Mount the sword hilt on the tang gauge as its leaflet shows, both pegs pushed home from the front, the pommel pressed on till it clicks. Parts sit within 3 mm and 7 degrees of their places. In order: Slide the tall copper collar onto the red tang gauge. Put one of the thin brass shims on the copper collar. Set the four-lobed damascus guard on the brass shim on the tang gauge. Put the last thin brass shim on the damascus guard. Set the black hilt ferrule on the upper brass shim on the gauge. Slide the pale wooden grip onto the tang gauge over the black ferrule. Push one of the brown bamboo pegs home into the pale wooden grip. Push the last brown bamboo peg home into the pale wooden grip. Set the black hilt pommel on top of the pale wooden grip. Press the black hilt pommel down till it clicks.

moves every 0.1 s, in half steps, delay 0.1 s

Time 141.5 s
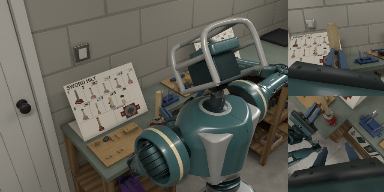C533 R564699554453588493485500599055e654652520 L520707539449471581574535558011e492710446

L490500513
hold
hold
hold
L495500504500500500514
hold
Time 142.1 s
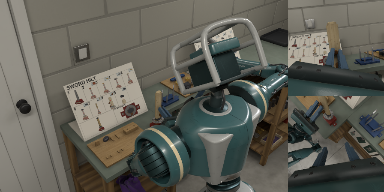C533 R564699554453588493485500599055e654652520 L519707541449471581574535558011e492709447

hold
hold
hold
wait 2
R482494471501504498500 L519512472
R464486442501510498497 L529520443
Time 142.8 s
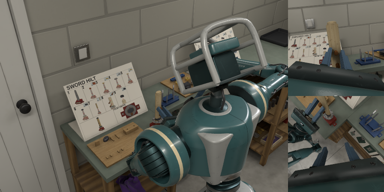C533 R564699554453588493485500599055e654652520 L518707541449471581574535558025e492709447

R450480423499512497500 L500514424
R443480419499512497500 L460506417
R434480418499514497500 L434502418
R430482422499514497500e445476551 L425498422e414498441
R421486429498514499500e424466563 L421496424e414490441
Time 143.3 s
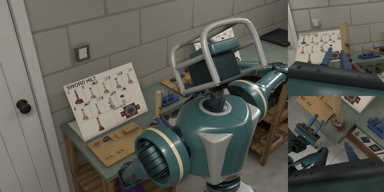C533 R551694534456590498496500600052e649650525 L514710522449472582574535558025e481714435

R416488437498514499500 L420496426e420486435
R409494445499514497500 L420496426e423482430
R404494454499514497500 L420494426e426474427
R400498461498514499500 L420494426e431468423
R399502467498514499500 L420494426e436462419
